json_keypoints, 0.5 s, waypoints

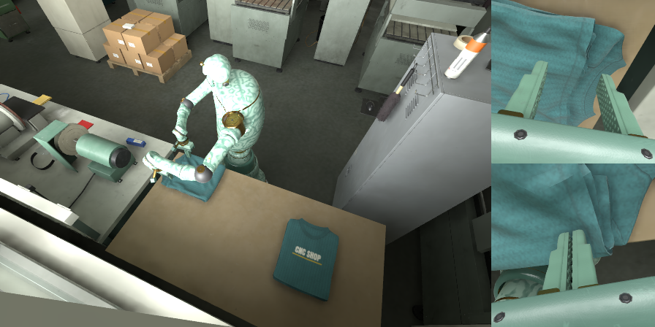R 370 96 32, -8 13 -99, 82 -56 -14, 2. L 498 296 122, -10 -14 -98, 83 -56 0, 51. Base. Camera 219 1113 1283, -14 -57 -81, -98 21 2
{"right": {"points": [378.7, 80.5, 151.1, 360.6, 102.4, 34.0, 378.7, 90.1, 31.0]}, "left": {"points": [509.7, 312.9, 239.9, 527.1, 276.0, 121.7, 468.6, 315.3, 121.8]}, "base": [0.0, 0.0, 0.000]}

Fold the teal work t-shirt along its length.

{"right": {"points": [409.6, 58.9, 152.6, 390.2, 82.0, 35.8, 411.5, 67.4, 32.2]}, "left": {"points": [511.7, 316.5, 236.3, 524.4, 272.1, 120.1, 475.6, 322.9, 116.7]}, "base": [0.1, -0.1, -0.001]}
